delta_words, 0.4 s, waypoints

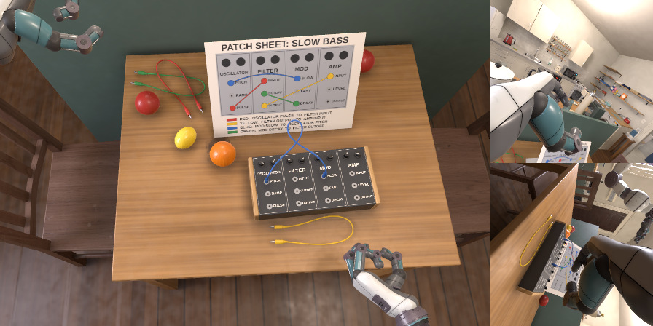R 307 985 158, 24 34 91, -97 0 25, 12, tips 24 36 134, 26 81 136, 9 54 92. L -238 532 457, 93 34 17, 12 18 -98, 32, tips 23 -19 143, 25 -90 135, 9 -55 93. Base. Camera 1154, 0 94 35, 100 0 0

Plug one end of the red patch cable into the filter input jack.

R right 3 near 3 tipaway 0 close 1t500500500i500500500m500500500 L right 8 down 139 away 39 cw 10 tipleft 10 close 18t501486490i501509500m500500500 B500500500
